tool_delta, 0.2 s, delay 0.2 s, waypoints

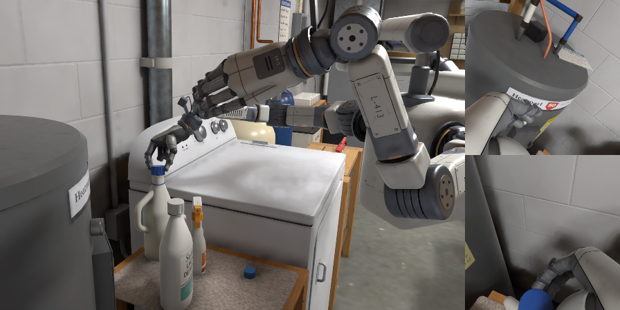R -206 371 1098, -10 82 -56, -95 9 31, 31, tips 15 22 124, 24 69 125, 6 68 125, -10 43 56, -22 42 51. L 3 78 652, -27 45 85, 92 -13 36, 96, tips 15 12 123, 21 -106 124, 4 -106 125, -13 -107 122, -28 -104 102. Camera 664, 1 29 96, 100 -3 0

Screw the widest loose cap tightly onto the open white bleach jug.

R501500503509488471484t503533488i497482494m500485494r500500500l500500500 L500500500
